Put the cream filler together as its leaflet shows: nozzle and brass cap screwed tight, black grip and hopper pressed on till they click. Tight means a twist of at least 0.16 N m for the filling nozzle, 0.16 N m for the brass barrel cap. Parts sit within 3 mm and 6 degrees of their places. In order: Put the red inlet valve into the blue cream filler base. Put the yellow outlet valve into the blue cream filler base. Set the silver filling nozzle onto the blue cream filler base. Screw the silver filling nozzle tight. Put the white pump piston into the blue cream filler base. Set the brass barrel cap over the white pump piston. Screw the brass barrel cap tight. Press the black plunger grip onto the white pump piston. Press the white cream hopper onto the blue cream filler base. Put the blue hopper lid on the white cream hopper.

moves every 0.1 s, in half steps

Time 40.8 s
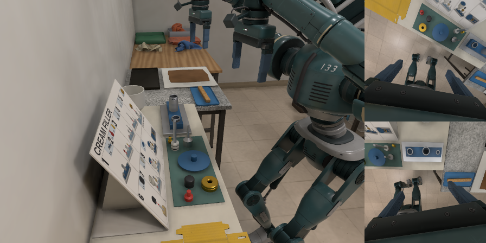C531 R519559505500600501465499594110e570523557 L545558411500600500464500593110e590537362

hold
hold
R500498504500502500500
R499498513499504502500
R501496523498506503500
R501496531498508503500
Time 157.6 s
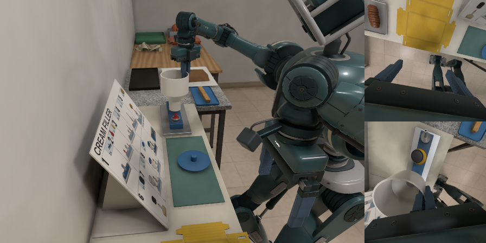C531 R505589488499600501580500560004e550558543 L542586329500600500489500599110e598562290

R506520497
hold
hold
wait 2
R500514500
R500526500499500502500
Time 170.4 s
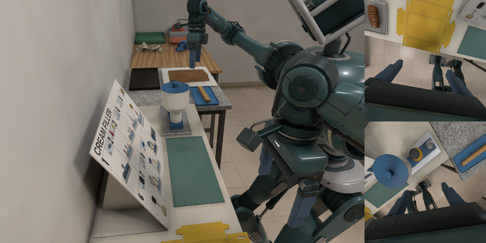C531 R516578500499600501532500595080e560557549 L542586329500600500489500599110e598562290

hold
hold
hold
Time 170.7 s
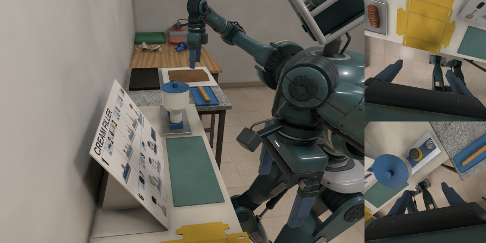C531 R516578500500600501532500595080e560557549 L542586329500600500489500599110e598562290

done
